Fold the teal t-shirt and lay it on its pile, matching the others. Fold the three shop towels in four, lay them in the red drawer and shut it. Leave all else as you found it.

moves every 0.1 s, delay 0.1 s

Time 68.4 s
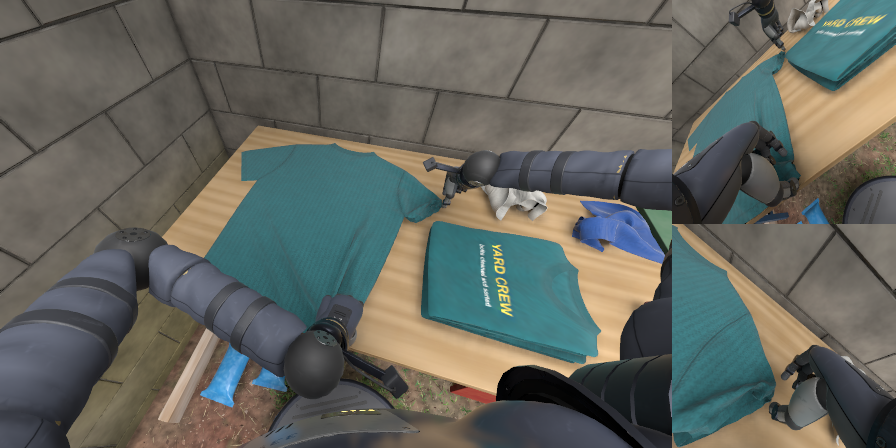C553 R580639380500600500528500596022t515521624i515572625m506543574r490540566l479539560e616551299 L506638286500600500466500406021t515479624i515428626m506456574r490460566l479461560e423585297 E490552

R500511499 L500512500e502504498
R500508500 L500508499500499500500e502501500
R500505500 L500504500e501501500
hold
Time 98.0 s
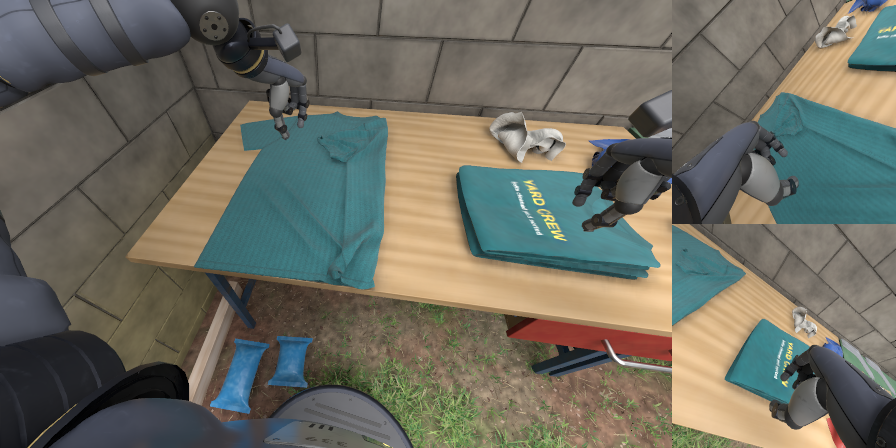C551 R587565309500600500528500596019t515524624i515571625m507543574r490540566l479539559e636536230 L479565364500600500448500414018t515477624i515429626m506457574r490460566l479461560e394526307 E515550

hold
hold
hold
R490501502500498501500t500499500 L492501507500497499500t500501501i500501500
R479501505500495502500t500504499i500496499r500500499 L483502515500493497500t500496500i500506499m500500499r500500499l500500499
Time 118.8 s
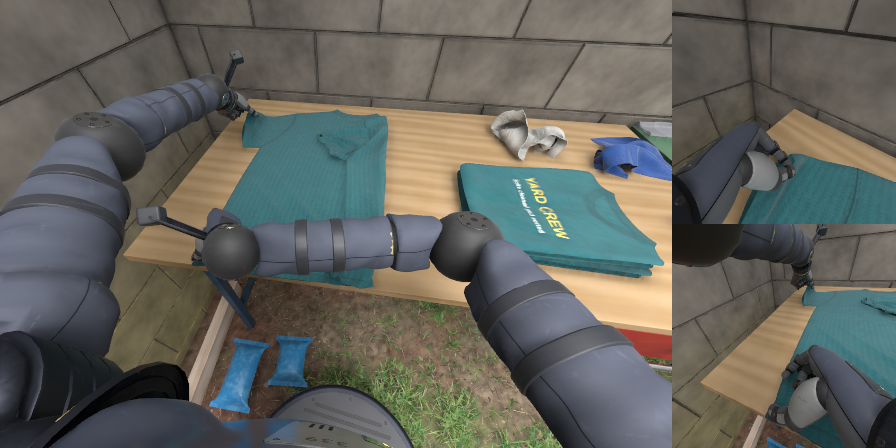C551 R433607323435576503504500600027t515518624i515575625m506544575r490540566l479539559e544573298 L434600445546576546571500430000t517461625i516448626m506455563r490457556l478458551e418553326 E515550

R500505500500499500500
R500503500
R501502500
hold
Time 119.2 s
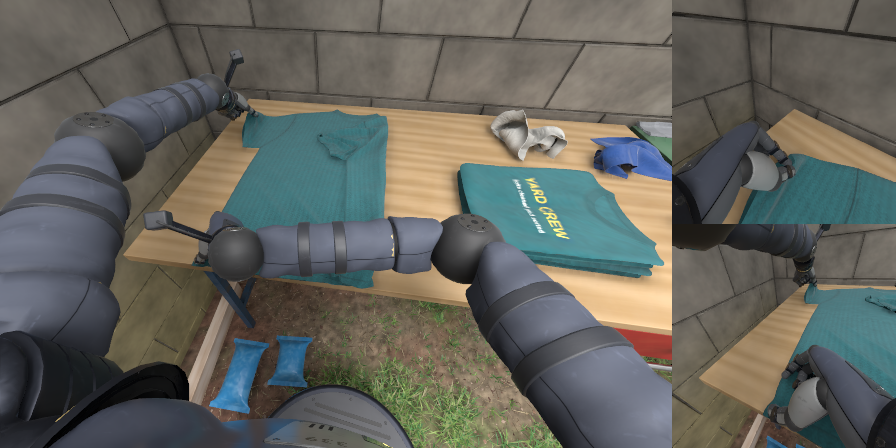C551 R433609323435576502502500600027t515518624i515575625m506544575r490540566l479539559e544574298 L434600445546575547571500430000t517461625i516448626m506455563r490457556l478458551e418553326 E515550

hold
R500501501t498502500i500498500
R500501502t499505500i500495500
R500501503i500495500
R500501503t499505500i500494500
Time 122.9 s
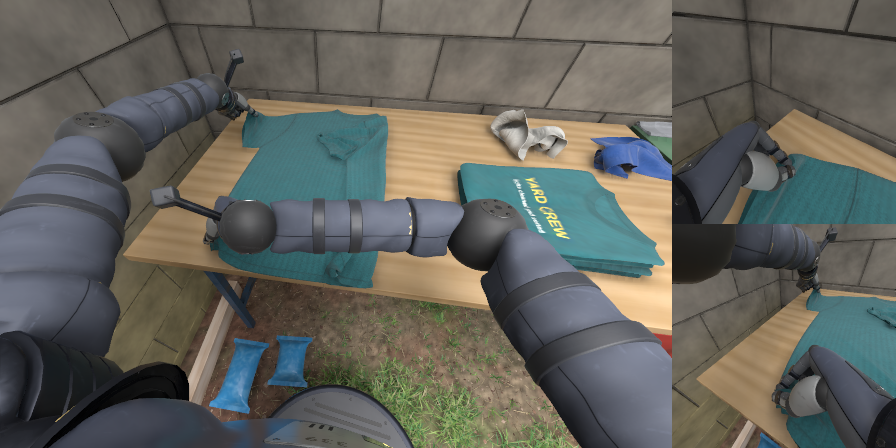C551 R437603326439579497494500600000t517537625i517550625m507545563r490543556l478542551e549568300 L434600445546575546571500430000t517461625i516448626m506455563r490457556l478458551e418553326 E515550

R501499500500499500500
hold
hold
R503498499 L505496499500502502500
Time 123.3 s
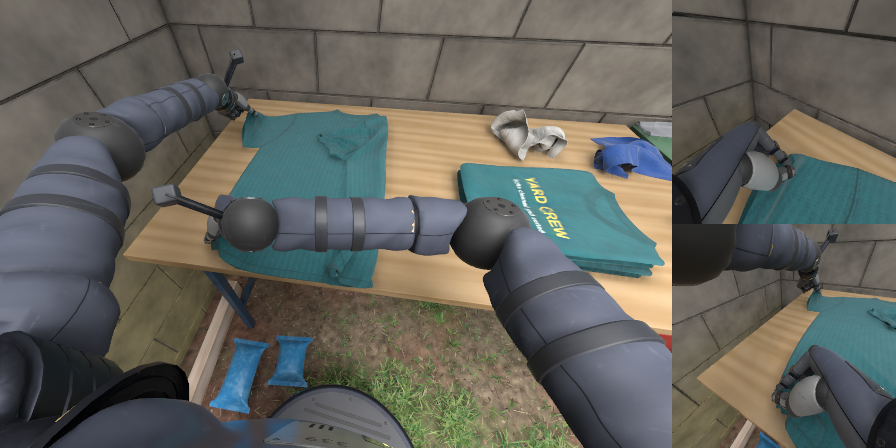C551 R438602326439579496493500600000t517537625i517550625m507545563r490543556l478542551e549567300 L434600445546576546571500430000t517461625i516448626m506455563r490457556l478458551e418553326 E515550

R505496499500499500500 L510491498499504504500
R508493499500497500500 L516486498498507506500
R510491498500497500500 L521482498498509508500
R511491498500497500500 L523481498498509508500
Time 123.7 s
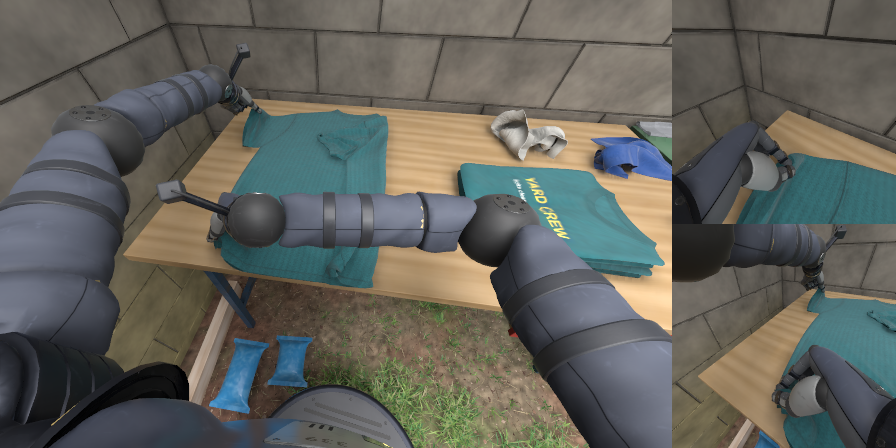C551 R440600326439579495491500600000t517537625i517550625m507545563r490543556l478542551e552566301 L439596444544580541565503424000t517461625i516448626m506455563r490457556l478458551e419551326 E515550

R511491498500496500500 L523480497498510508500
R510491498500496500500 L522481497498510508500
R510492498499496500500 L522481498499510508500
R510492499500497500500 L522481497499510509500
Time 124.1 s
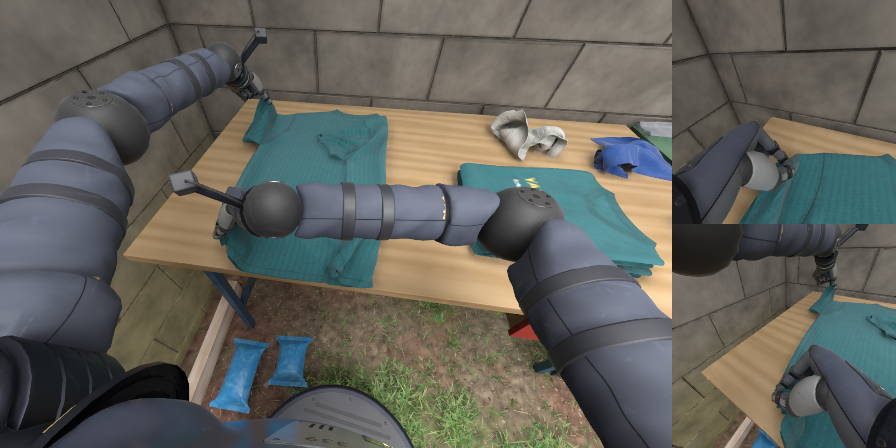C551 R445596325440579491486500599000t517537625i517550625m507545563r490543556l478542551e558564301 L449587443539586533553508415000t517461625i516448626m506455563r490457556l478458551e423546327 E515550

R510492499500497500500 L522481497500510509500e511487502
R510492498500497500500 L522481497501510509500
R510493498500497500500 L522480496502510509500
R510493498500497500500 L522481496503510509500
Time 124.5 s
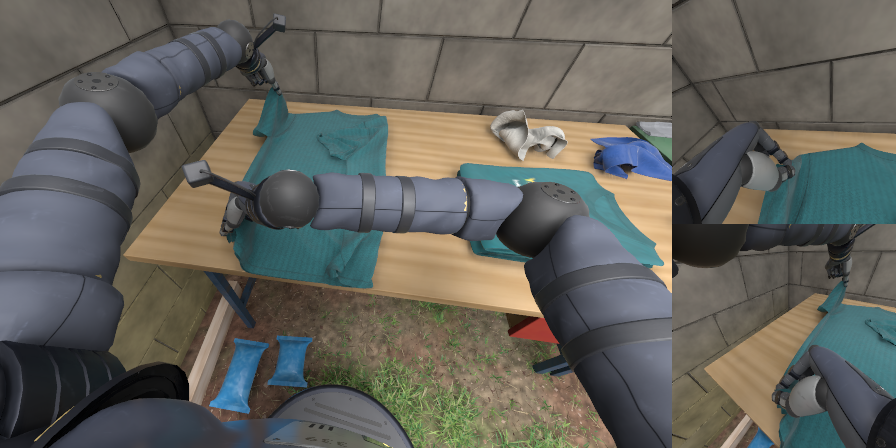C551 R449593324440579489481500598000t517537625i517550625m507545563r490543556l478542551e563562301 L458579441532591528537515408000t516461625i516448626m506455563r490457556l478458551e428542328 E515550

R509492499500497500500 L522481497503510509500
R509493499500497500500 L522481497502510509500
R509493498500497500500 L521481496502510509500
R509494498499497500500 L520483496503509509500
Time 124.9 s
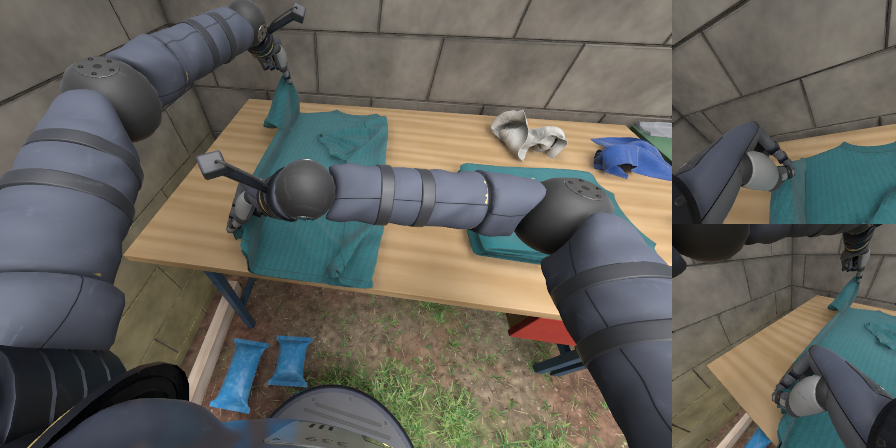C551 R453590324441579486477500597000t517537625i517550625m507545563r490543556l478542551e568560301 L467571440523593527520523405000t516461625i516448626m506455563r490457556l478458551e432538328 E515550

R507495499499497500500 L517485497503508507500
R505496499500498500500 L513489498501506505500
R504497500 L509493499501504504500
L504496499
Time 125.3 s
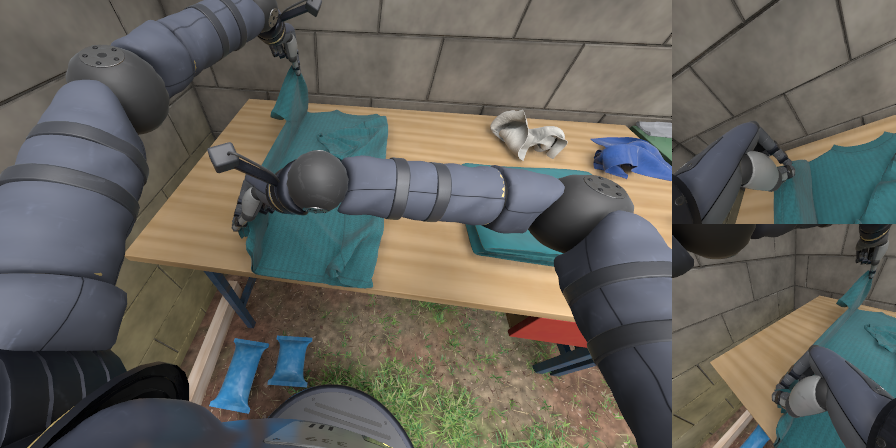C551 R456588323441579484474500596000t517537625i517551625m507545563r490543556l478542551e571558300 L474566439516595528507527404000t516461625i516448626m506455563r490457556l478458551e435535328 E515550

L501498499500501500500
L499500500
hold
hold
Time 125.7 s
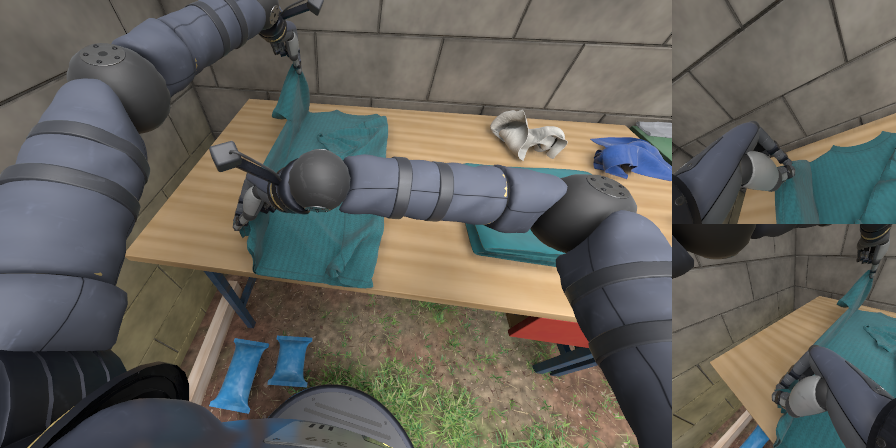C551 R457588323441579484474500596000t517537625i517551625m507545563r490543556l478542551e572558300 L474565439516595528506527404000t516461625i516448626m506455563r490457556l478458551e436535328 E515550

hold
hold
hold
hold
hold
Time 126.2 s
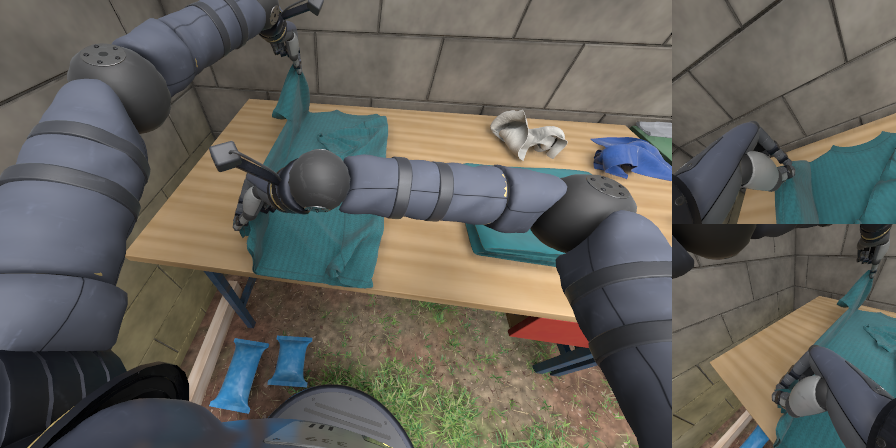C551 R457588323441579484474500596000t517537625i517551625m507545563r490543556l478542551e572558300 L474565439516595528506527404000t516461625i516448626m506455563r490457556l478458551e436535328 E515550

R501501499500499500500 L505503499501501501500
R503503499 L510507498502502502500
R505506499 L515511497503504502500e498499499
R506507499500499501500 L519514496504505503500
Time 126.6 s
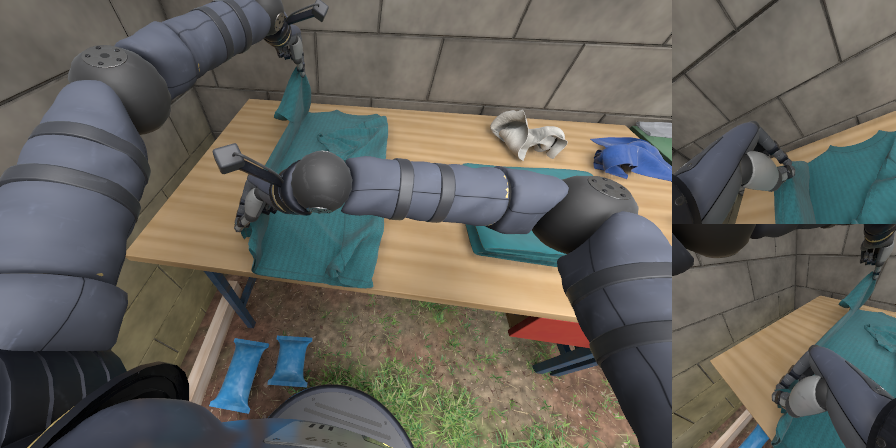C551 R457589323442579483473500596000t517537625i517551625m507545563r490543556l478542551e573558300 L477567438515594529503529404000t516461625i516448626m506455563r490457556l478458551e436535328 E515550

R507508498 L520515495504506503500
R507508498 L521517495504506503500
R507508498500499500500 L520517496504505503500
R507507498 L520516496505506503500
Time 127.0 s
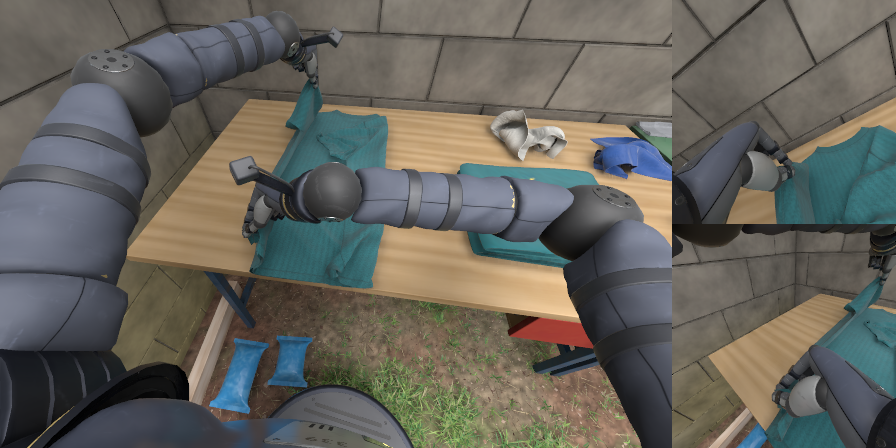C551 R460592323441579483472500596000t517537625i517551625m507545563r490543556l478542551e576561299 L486574437513593534494535407000t516461625i516448626m506455563r490457556l478458551e436536328 E515550

R508507498500499500500 L520515496505506503500
R507507498499499501500 L520516495504505503500
R508507498499499501500 L520517495504505503500
R508507497 L520517496504505502500e508504501
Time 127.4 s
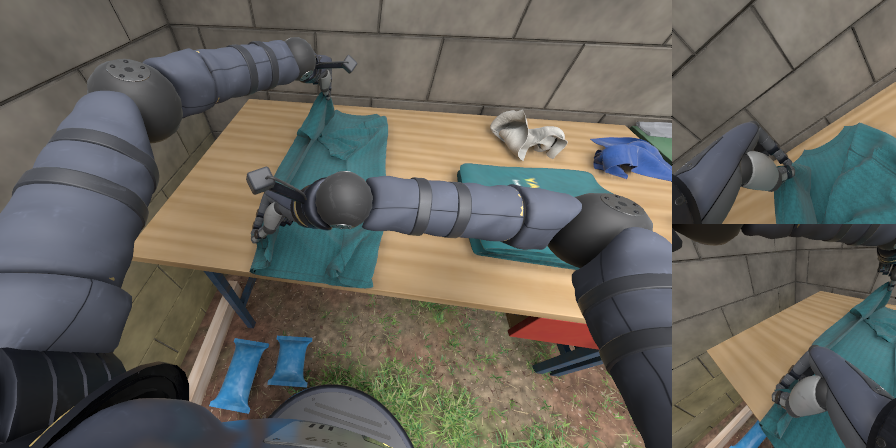C551 R463595322441578481470500595000t517537625i517551625m507545563r490543556l478542551e579563298 L495581435512591539484541410000t516461625i516448626m506455563r490457556l478458551e438539329 E515550

R508508498 L520517496504504502500
R508508497500500501500 L520516496505503502500
R509507497 L519517496505503502500
R509507498500500501500 L519517496504504502500
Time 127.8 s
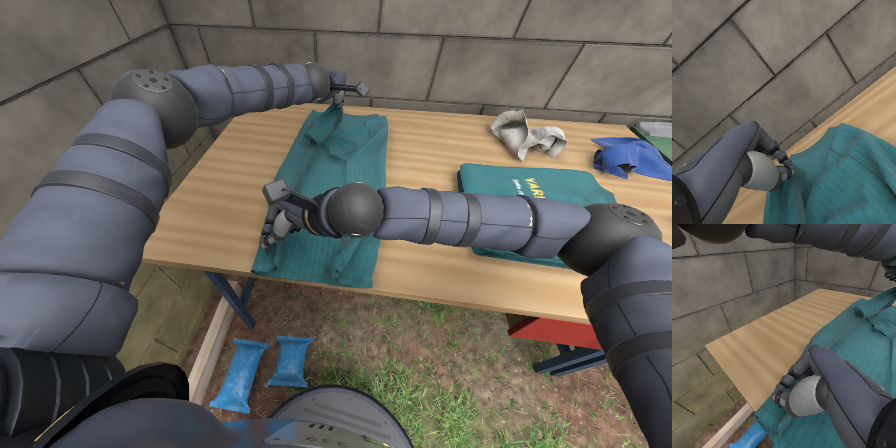C551 R467599321440578481470500595000t517537625i517551625m507545563r490543556l478542551e583566296 L503589434511589545478546414000t516461625i516448626m506455563r490457556l478458551e441541330 E515550

R509507497499499501500 L518518496504504502500
R510507497499500501500 L518517496504503502500
R509506497500500501500 L517515496504503501500
R507505498 L514513497504502501500
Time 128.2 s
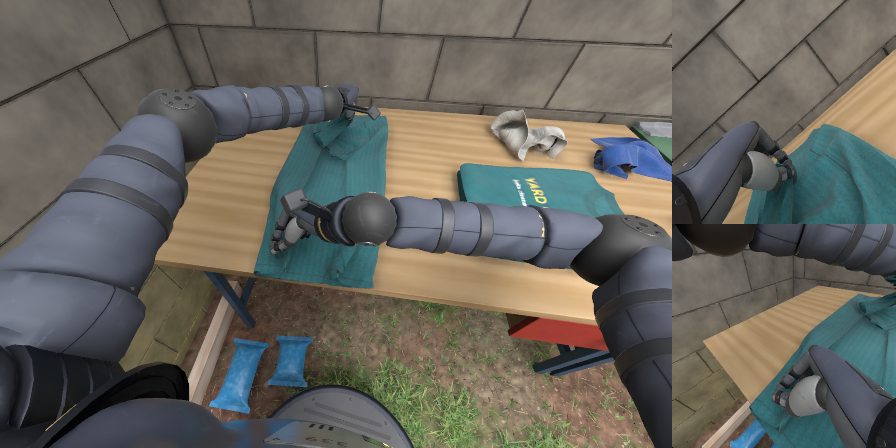C551 R471602319439577480470500595000t517537625i517551625m507545563r490543556l478542551e588568294 L512596432511586549472550418000t516461625i516448626m506455563r490457556l478458551e446547331 E515550

R505504499 L510510498503502501500
R504503499 L508507498
L504504499
hold
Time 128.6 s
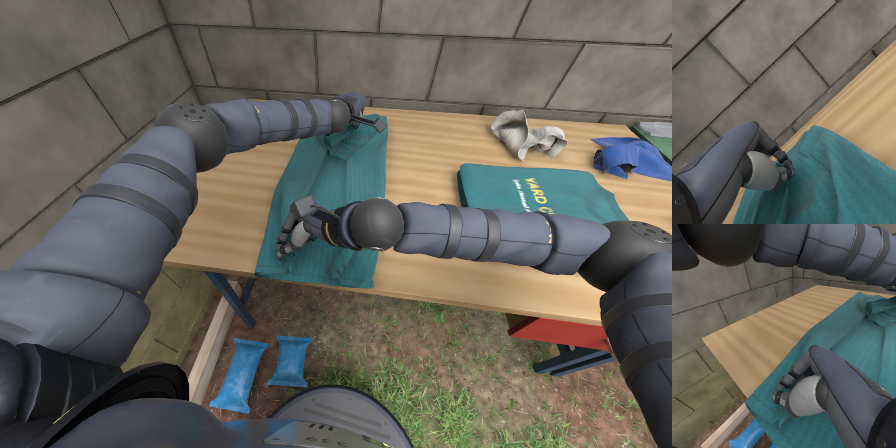C551 R473603319439576480470500595000t517537625i517551625m507545563r490543556l478542551e590570292 L516600431511585552469553421000t516461625i516448626m506455563r490457556l478458551e448552331 E515550

hold
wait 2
L499499500
hold
hold
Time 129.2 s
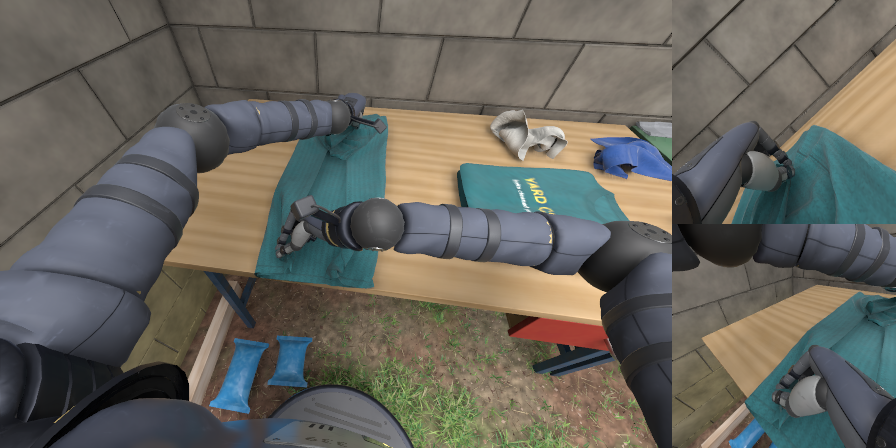C551 R473603319439576480470500595000t517537625i517551625m507545563r490543556l478542551e590570292 L516600431511585552469553421000t516461625i516448626m506455563r490457556l478458551e448552331 E515550

L500499500
R500500499500500501500
hold
hold
R500500500 L501502500
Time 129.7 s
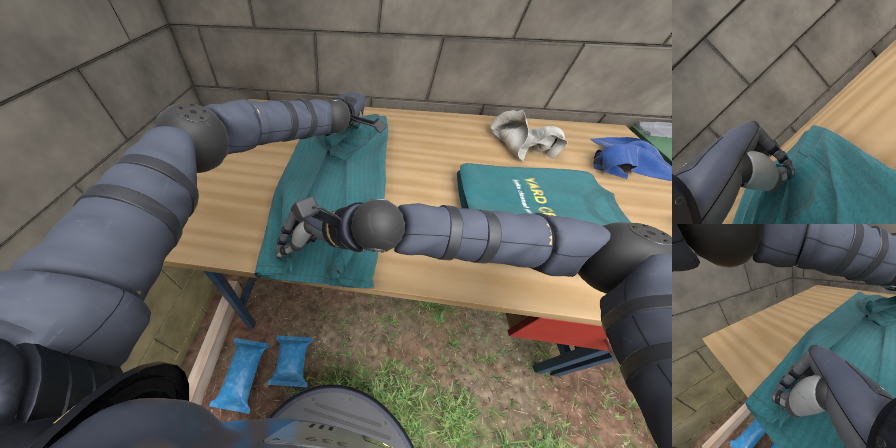C551 R473603319438576480470500595000t517537625i517551625m507545563r490543556l478542551e591570292 L516600431511585552469553421000t516461625i516448626m506455563r490457556l478458551e448552331 E515550

R501502500500499499500 L503503499
R501503501500498499500 L505505499501501500500e504501500
R501503501500497499500 L505506499
R501503501 L505506499500501501500
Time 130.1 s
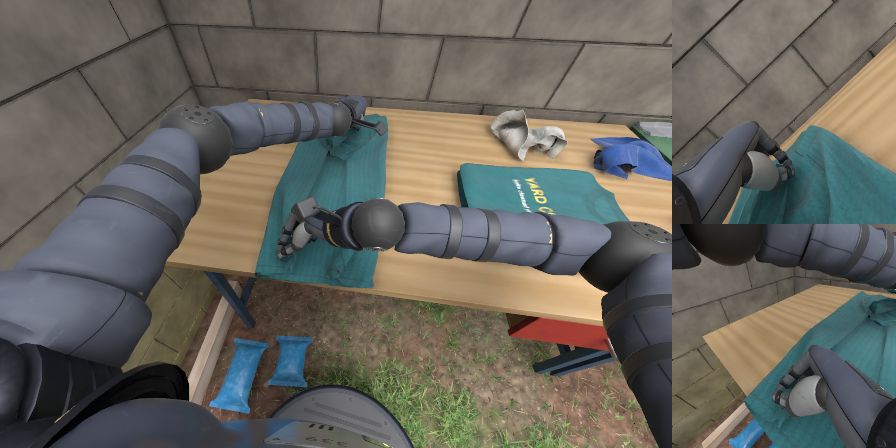C551 R474604319439577479468500595000t517537625i517551625m507545563r490543556l478542551e591570292 L517602431512584552469553421000t516461625i516448626m506455563r490457556l478458551e449553331 E515550

R501503501500498500500 L505505498
R501502500500498500500 L504504499
R501501500 L502503499
hold
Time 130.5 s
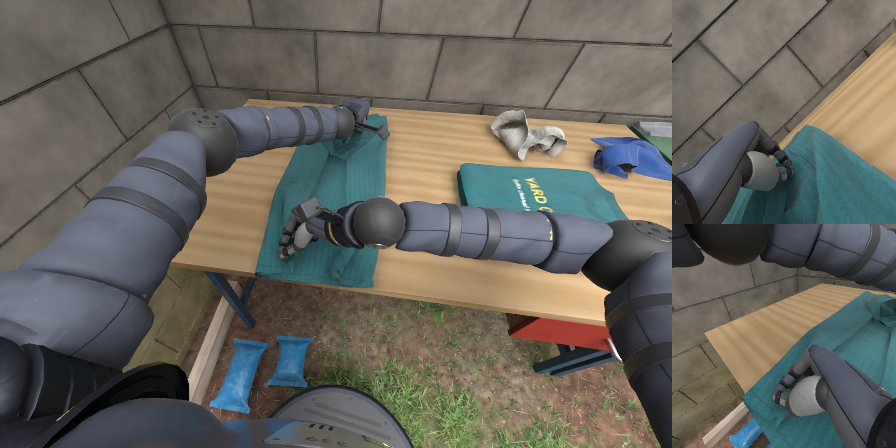C551 R474605319440577477465500594000t517537625i517551625m507545563r490543556l478542551e591569292 L519604431512585552468553421000t516461625i516448626m506455563r490457556l478458551e451554331 E515550

L500500500
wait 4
Rt502533484i506469482 Lt503467484i506532482
Rt500520491i503483491m500499503r500499502l500499501 Lt502481491i504518491m500501504r500501502l500500501
Rt499498498i500506499m500499506r500499505l500499503 Lt500503498i500493500m500500507r500501504l501502505
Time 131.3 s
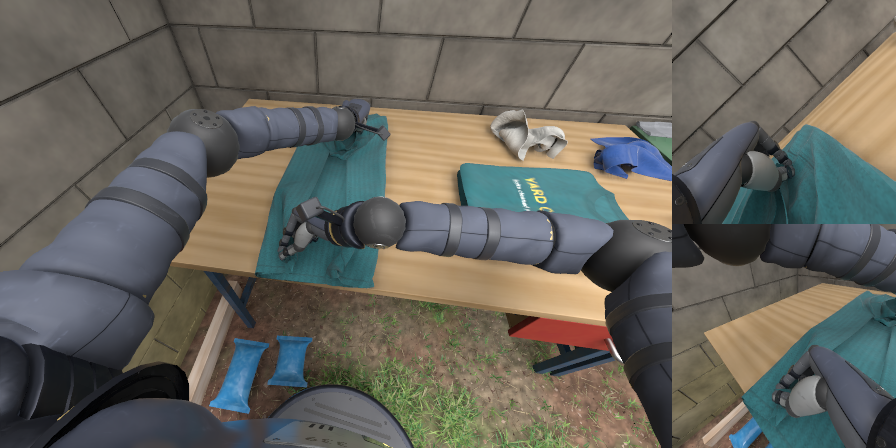C551 R474605319440577477465500594000t517537625i517551626m507545563r490543556l478541551e591569292 L519604431512585552468553421000t516461625i517448626m506455563r490457556l478458551e452554331 E515550

Rt498485500i498518500m500498508r500497509l500499505 Lt499516500i498480501m500501510r500502508l501503506
Rt498483500i497521499m500499508l501499504 Lt499518500i498479500l501502506
Ri498517500m500500506 Li499486500m500501504r500501505
Rt499495500i499506500m500500502r500500502l500500502 Lt500505500i500496499m500500502
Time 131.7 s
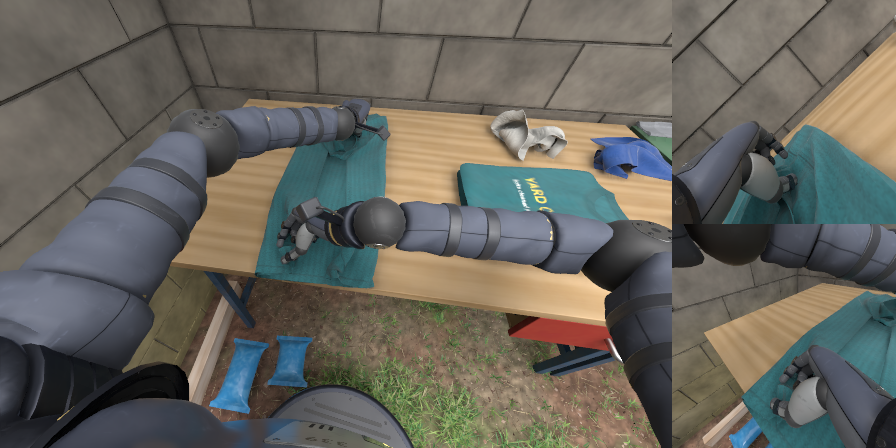C551 R474606319440577477465500594017t515524624i515570625m507543572r490540564l478540556e591569292 L519604431512585552468553421017t515476624i515429626m506457573r490460564l479461558e452554331 E515550

Ri500500501m500501501l500500502 Li500501499l500500501
Rt500501500 Li500501500
Rl500500502
Ri500499500
Rl501500501
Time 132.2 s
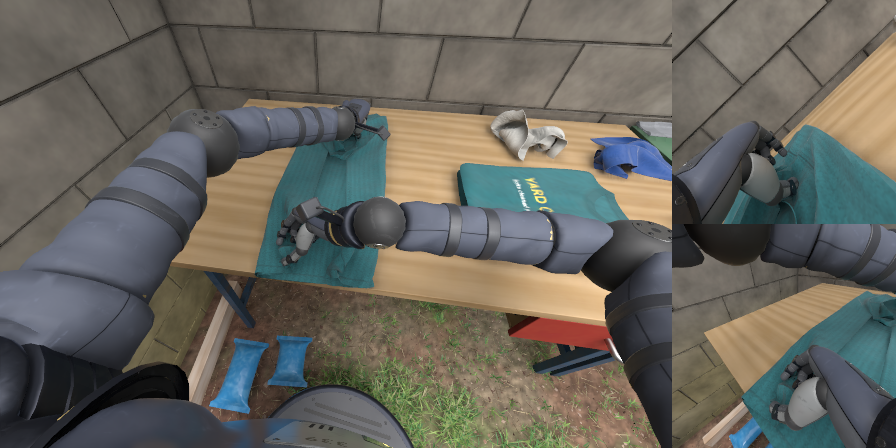C551 R474605319440577477465500594021t515522624i515572626m507544574r490540566l478540559e591569292 L519604431512585552468553421020t515478624i515428626m506457574r490460566l479461559e452554331 E515550

R500499500l501499501 L500499499
R501496500 L501496499
R502493500 L502493499
R503492501 L503491498
R502492501 L502492498
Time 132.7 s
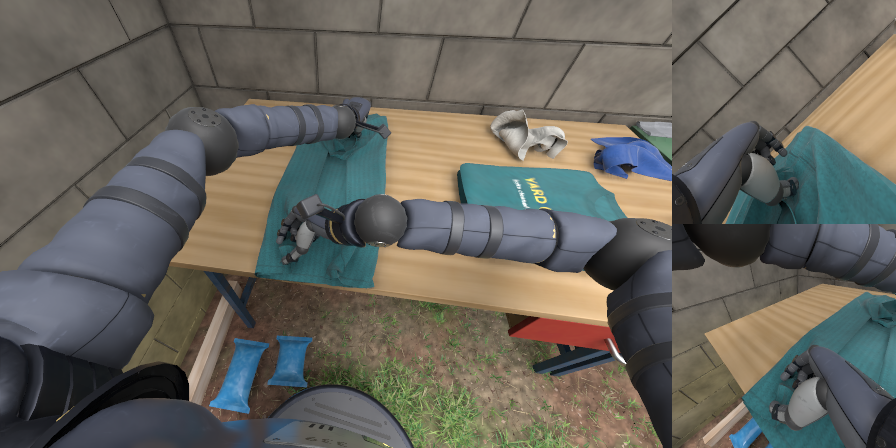C551 R475604319440577477465500594021t515522624i515572626m507544574r490540566l479539560e592568292 L519603430511585552468553421020t515478624i515428626m506457574r490460566l479461559e452553331 E515550

hold
L500499500
hold
hold
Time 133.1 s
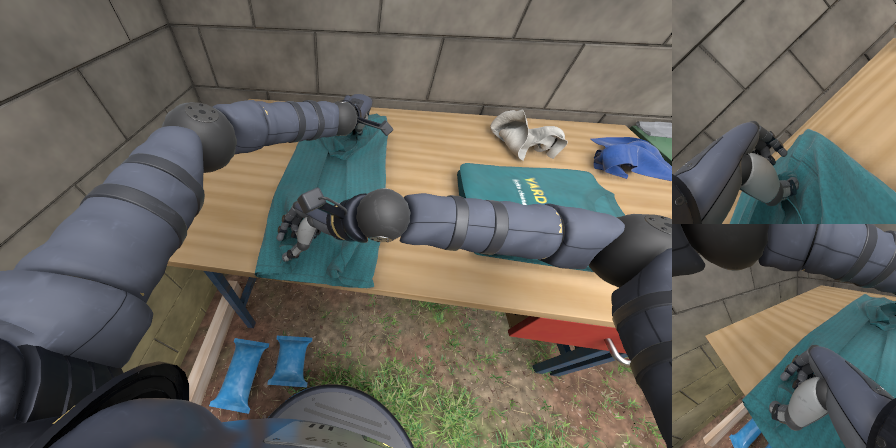C551 R475602320440577477465500594021t515522624i515572626m507544574r490540566l479539560e592567292 L520601430512585552468553421020t515478624i515428626m506457574r490460566l479461559e451552331 E515550

hold
R506493501501500497500 L495492497498500499500
R513486502502501494500 L489482495495500499500
R519478502503502492500 L482471493492499500500
R524473503504503490500 L477467490490498500500e480464496
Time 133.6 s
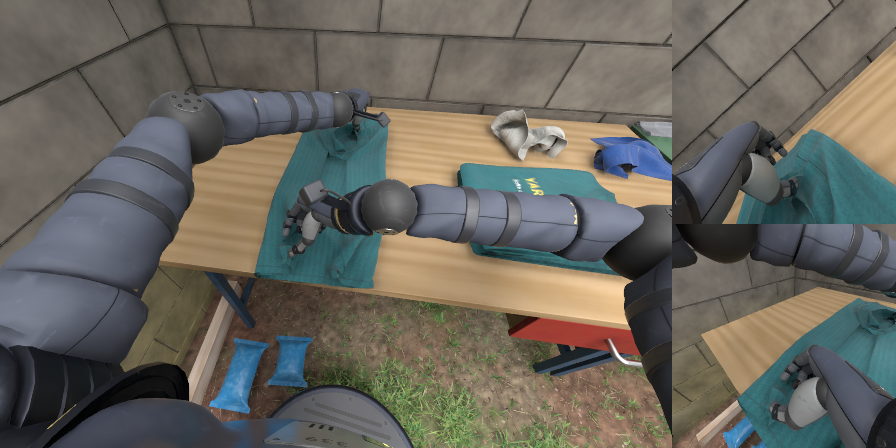C551 R479598321445581480466500594021t515522624i515572626m507544574r490540566l479539560e593562292 L517596428512587548468549419020t515478624i515428626m506457574r490460566l479461559e448548331 E515550

R528474505504503489500 L474470488490498499500e477467495
R529478505503503490500 L472477488490499500500
R529482505502503491500 L470484489491498501500
R530485506501503492500 L469487489493498501500
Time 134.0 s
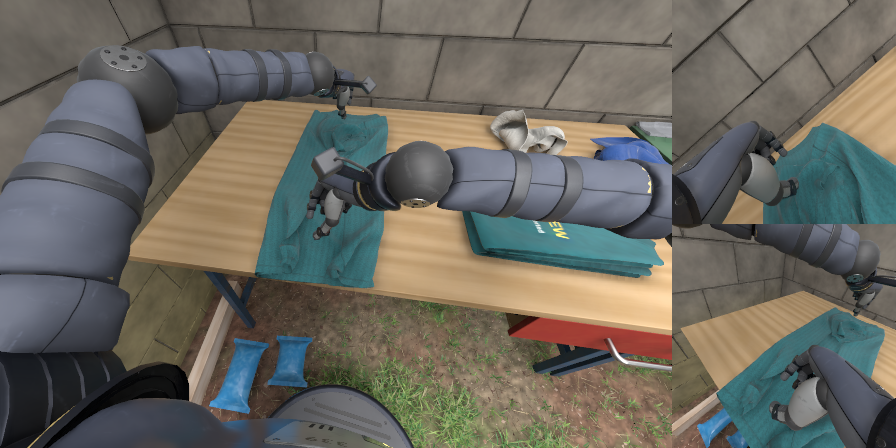C551 R492588323457589487471500596021t515522624i515572626m507544574r490540566l479539560e599549290 L505584423511593535471537412020t515478624i515428626m506457574r490460566l479461559e438535329 E515550

R531486506501503493500 L469489488495498501500
R531486506501503493500 L468489488495498501500
R531487506501503493500 L467490489494497501500e476489490
R532488506501503493500 L465491489494497501500
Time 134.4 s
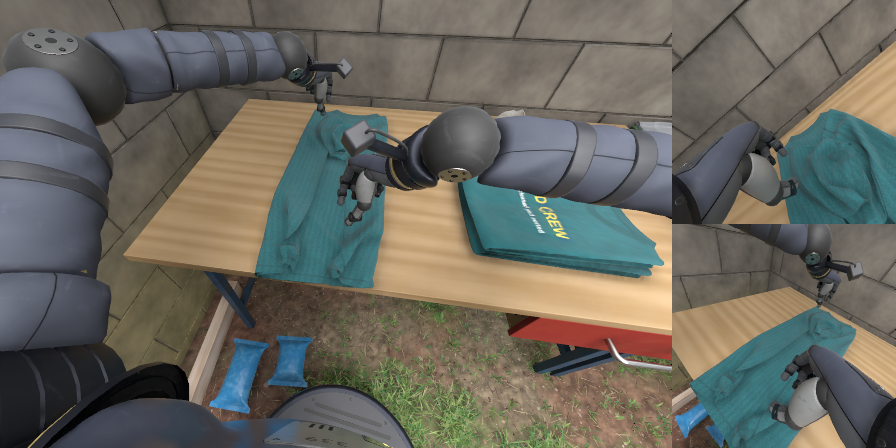C551 R506582326466594490476501597021t515522624i515572626m507544574r490540566l479539560e606542284 L491579418509596527474529408020t515478624i515428626m506457574r490460566l479461559e426530325 E515550

R533488506501503493500 L464492488495498502500
R533488506502503493500 L463492488495498502500
R533489506502503493500 L462492489494497501500
R533490507501504493500 L461493489494497501500e476496486
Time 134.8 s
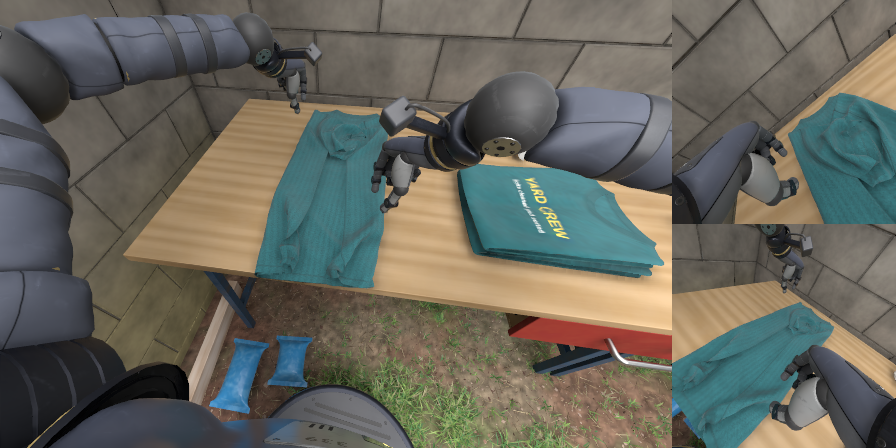C551 R521577329475597494480501598021t515522624i515572626m507544574r490540566l479539560e612537277 L475576412506598520477521405020t515478624i515428626m506457574r490460566l479461559e414527320 E515550

R534492507501504493500 L460494489494498502500
R534492507501503493500 L459495489494498502500
R535493507501503493500 L457496488495498501500
R535494507501503493500 L456496488495498501500
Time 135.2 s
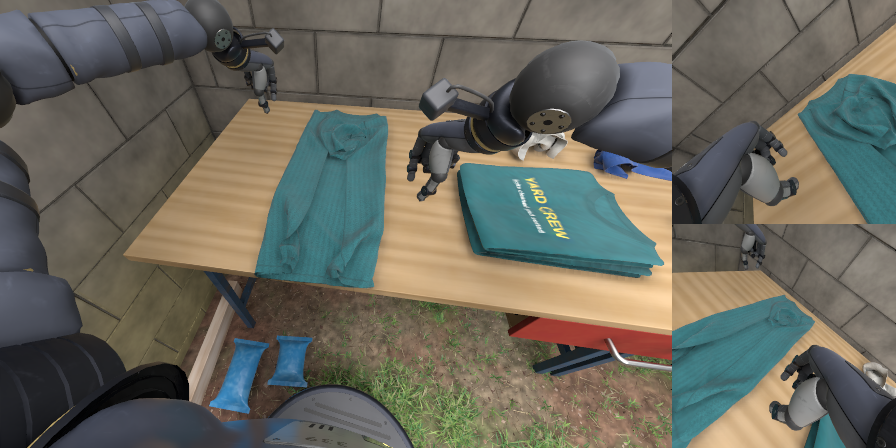C551 R536573332485599496486501599021t515522624i515572626m507544574r490540566l479539560e617534271 L456573407503599512480512403020t515478624i515428626m506457574r490460566l479461559e403527314 E515550

R536494507501503493500e510495485 L454497488494497502500e479502484
R536495507501504493500e509495485 L454497489494497502500e481501484
R533497507502503494500e508498487 L458498490495498501500e483504486
R529499506501502494500 L463499491496498501500e485505487
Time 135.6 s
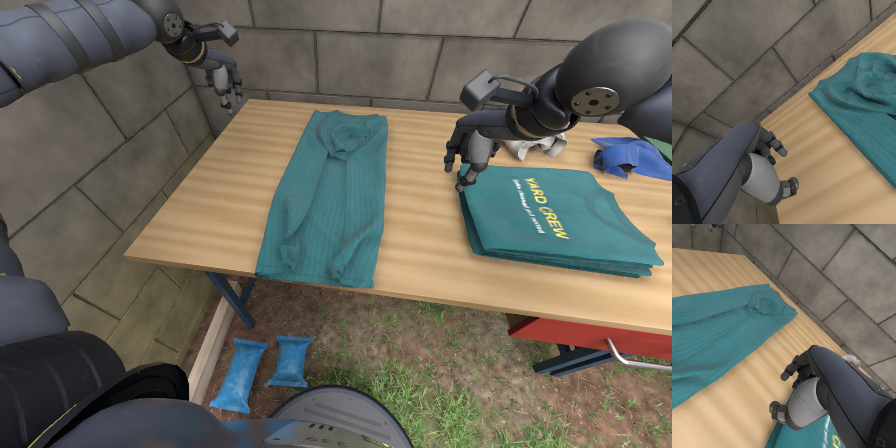C551 R552571335495600499491501600021t515522624i515572626m507544574r490540566l479539560e622533265 L436572402501600504483504401020t515478624i515428626m506457574r490460566l479461559e393528306 E515550

R522499504501502496500 L471500493497499501500
R515499503501502497500 L480500495498499501500
R508500502 L490499498
hold
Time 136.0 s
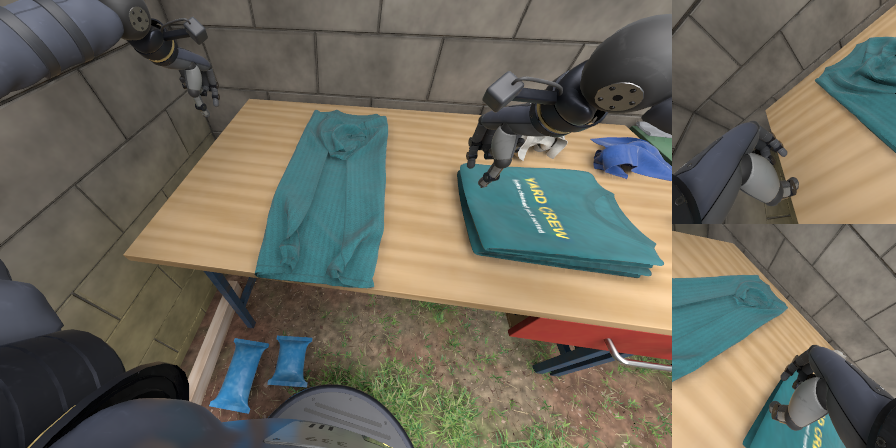C551 R561570337501600500494500600021t515522624i515572626m507544574r490540566l479539560e624533261 L425572398500600500485500401020t515478624i515428626m506457574r490460566l479461559e388531302 E515550

hold
hold
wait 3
L501501499
hold
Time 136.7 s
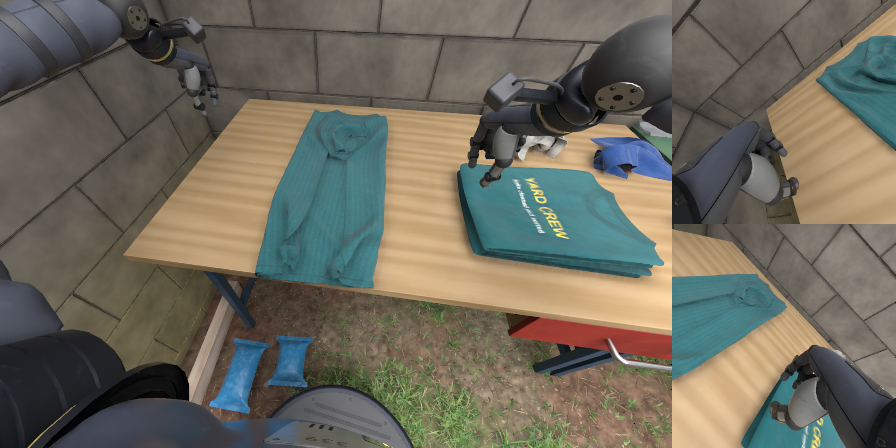C551 R562571337501600500494500600021t515522624i515572626m507544574r490540566l479539560e624533261 L425572399500600500485500401020t515478624i515428626m506457574r490460566l479461559e388531302 E515550

hold
hold
R500498500 L500498500
R500495500e500495500 L500494500e501494500
R500490499e500489500 L500489500e501488500
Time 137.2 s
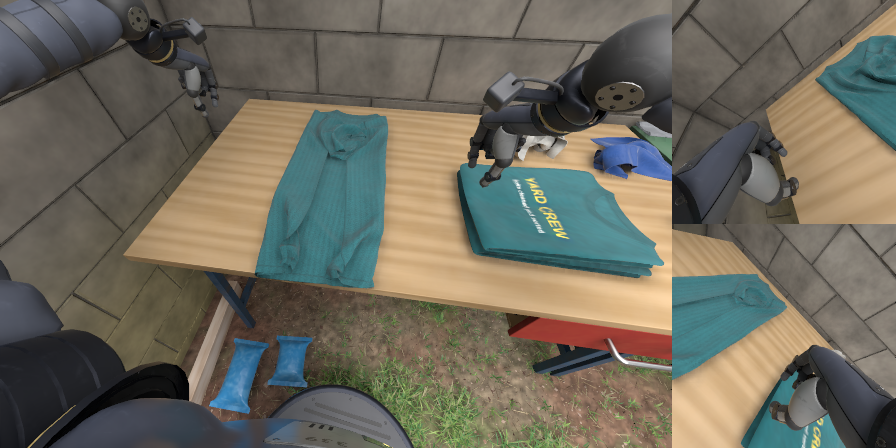C551 R561570337501600500494500600021t515522624i515572626m507544574r490540566l479539560e624533261 L425572398500600500485500401020t515478624i515428626m506457574r490460566l479461559e388531302 E515550

R500484499e500484500 L500484500e500484501
R500480499e500481500 L500480499e500480501
R500476500e500478500 L500476499e501478500
R500475500e499478500 L500475500e501479501
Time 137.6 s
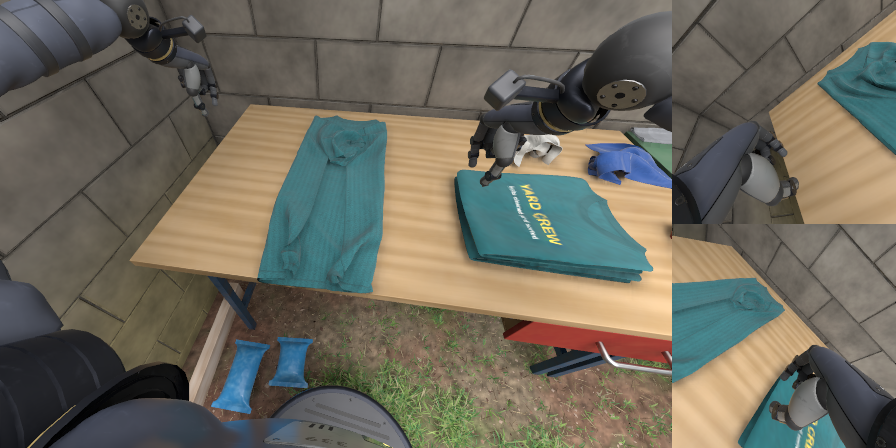C551 R561570337501600500494500600021t515522624i515572626m507544574r490540566l479539560e624533261 L425572398500600500485500401020t515478624i515428626m506457574r490460566l479461559e388530302 E515550

R500478500e500480500 L500478500e501480501
R500482500e500482500 L500482500e500481501
R500482500e500481500 L500482500e500481501
R500480500e500480500 L500480500e500480500
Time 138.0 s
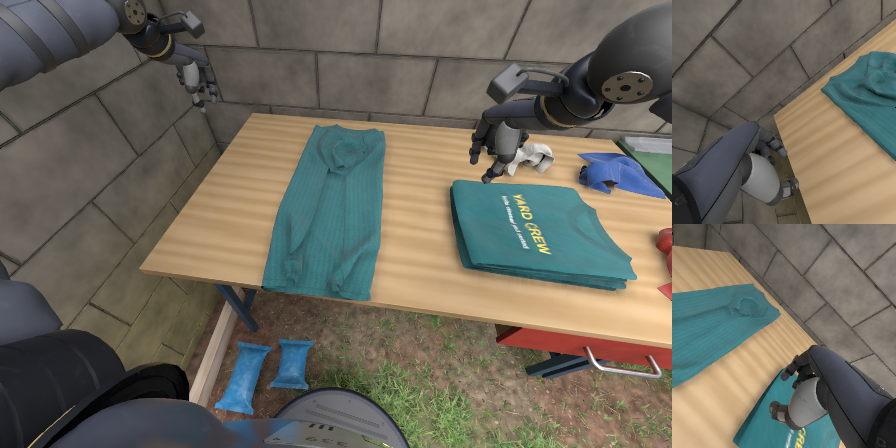C551 R561569337501600500494500600021t515522624i515572626m507544574r490540566l479539560e624532261 L425570398500600500485500401020t515478624i515428626m506457574r490460566l479461559e388530302 E515550

R500480499e500480500 L500480500e500480500
R500480499e500480500 L500480500e500480501
R500479500e500479500 L500479500e500479500
R500479500e500479500 L500479499e500479500
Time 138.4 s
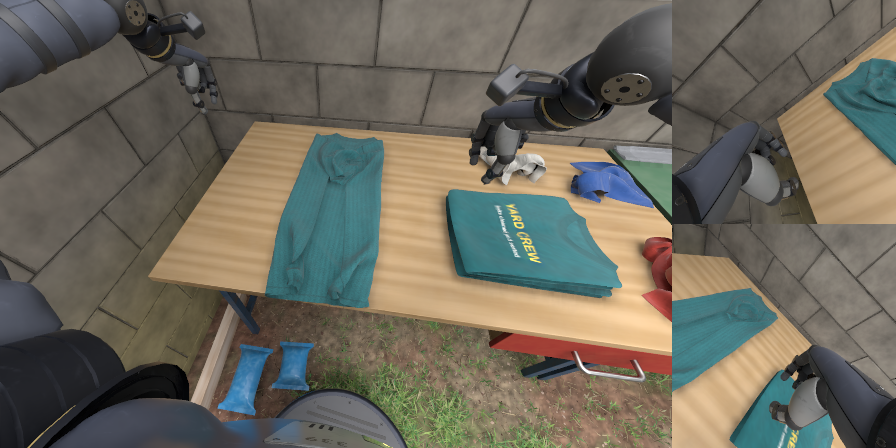C551 R561569337501600500494500600021t515522624i515572626m507544574r490540566l479539560e624532261 L425571399500600500485500401020t515478624i515428626m506457574r490460566l479461559e388530302 E515550

R500479500e500480500 L500479499e500480500
R500481500e500481500 L500481500e500481501
R500481500e500480500 L500481500e500480501
R500480500e500479500 L500480500e500479500
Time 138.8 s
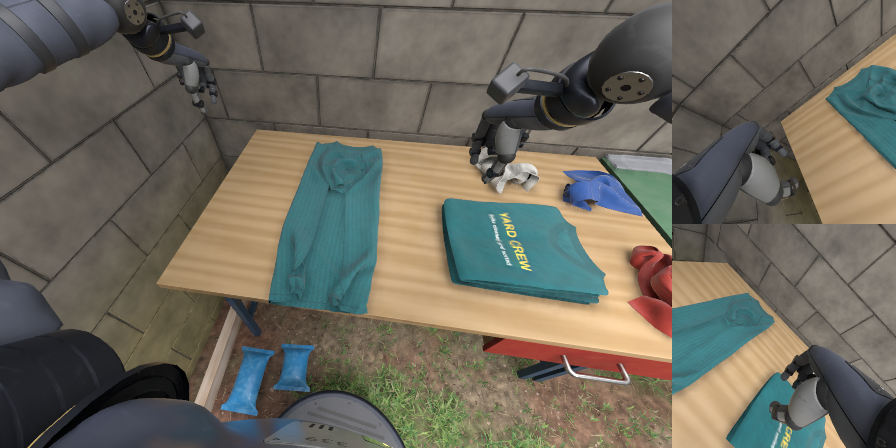C551 R561569337501600500494500600021t515522624i515572626m507544574r490540566l479539560e624532261 L425570398500600500485500401020t515478624i515428626m506457574r490460566l479461559e388530302 E515550

R500479500e500480500 L500479500e500479500
R500479499e500480500 L500479500e501480501
R500481499e500481500 L500480500e500481501
R500481500e500480500 L500481500e500480500
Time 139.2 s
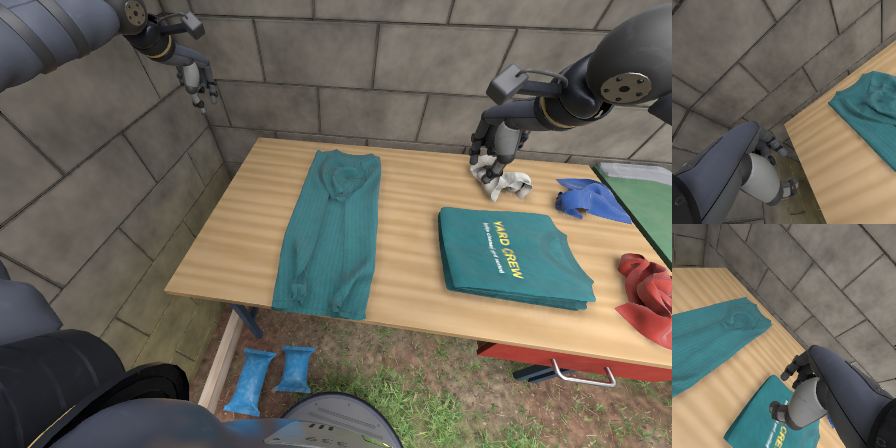C551 R561569337501600500494500600021t515522624i515572626m507544574r490540566l479539560e624532261 L425570399500600500485500401020t515478624i515428626m506457574r490460566l479461559e388530302 E515550

R500484500e500481500 L500484499e500481500
R500488500e501485500 L501488499e499484500
R501494500e501492500 L500494500e500491501
hold
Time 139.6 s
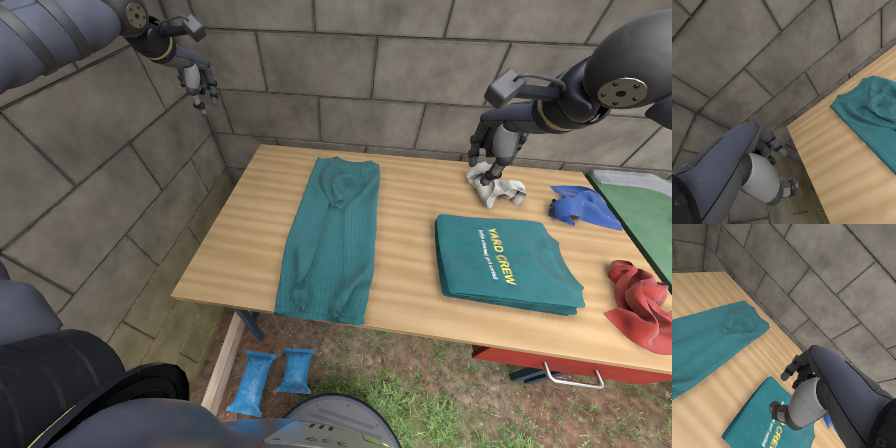C551 R561570337501600500494500600021t515522624i515572626m507544574r490540566l479539560e624533261 L425572398500600500485500401020t515478624i515428626m506457574r490460566l479461559e388530302 E515550

R500500500
hold
hold
hold
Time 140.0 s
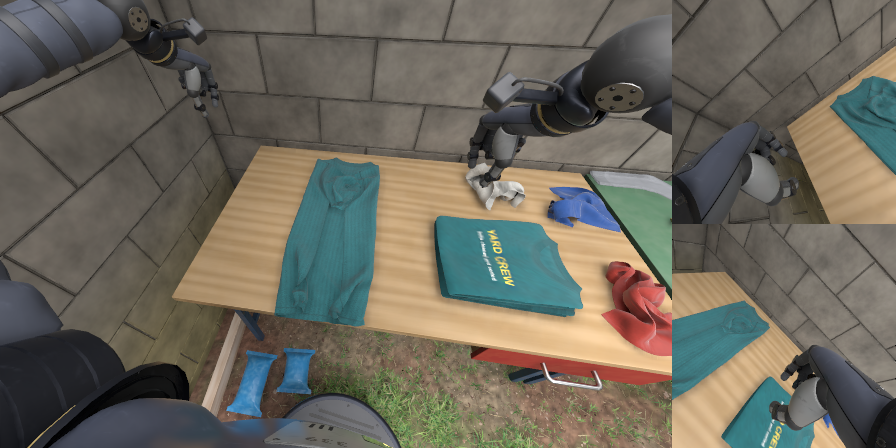C551 R561571337501600500494500600021t515522624i515572626m507544574r490540566l479539560e624533260 L425572398500600500485500401020t515478624i515428626m506457574r490460566l479461559e388530301 E515550

B499500504
B497500516
B493500532
L497499498 B490500548
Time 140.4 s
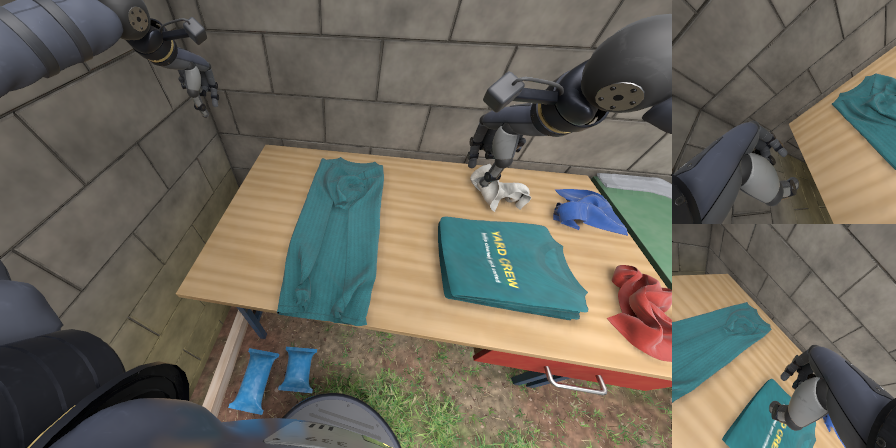C551 R561571337501600500494500600021t515522624i515572626m507544574r490540566l479539560e624533259 L425572398499600500485500401020t515478624i515428626m506457574r490460566l479461559e388530303 E515550

R496498499 L495499497 B487499559
B486499566
R498499499 L498499499 B485499567
B486499564
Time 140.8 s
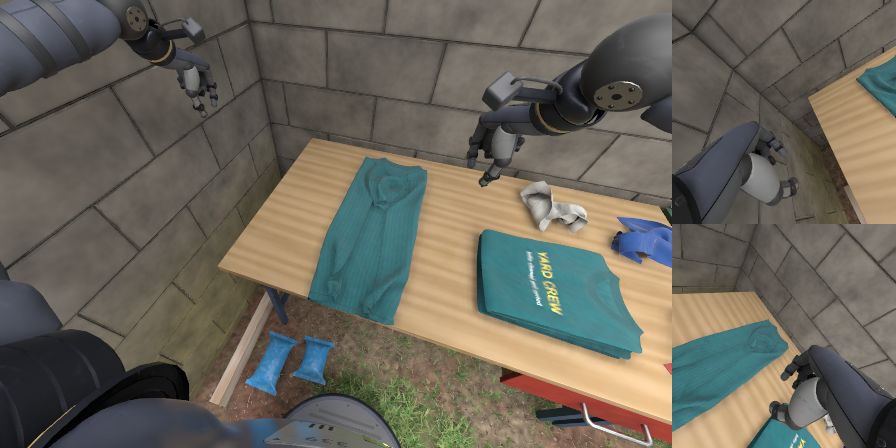C551 R561570337501600500494500600021t515522624i515572626m507544574r490540566l479539560e626533258 L425572398500600500485500401020t515478624i515428626m506457574r490460566l479461559e390531305 E515550

B487499557
B490499547
L502500500 B493500533
R502500500 B496500517
